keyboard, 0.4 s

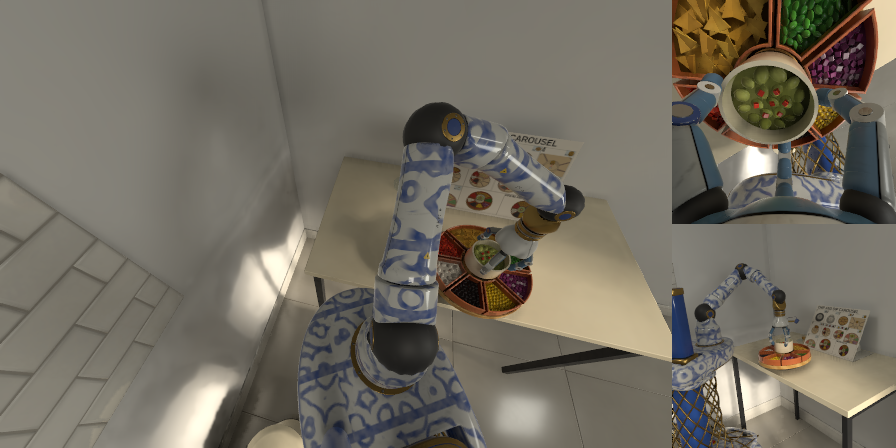R 449 639 319, -1 100 -1, 13 -1 -99, 97, tips 0 -78 145, 39 23 147, -40 24 147. Base. Camera 775, 0 82 57, 100 0 0

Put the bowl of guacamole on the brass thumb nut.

> f16 x15
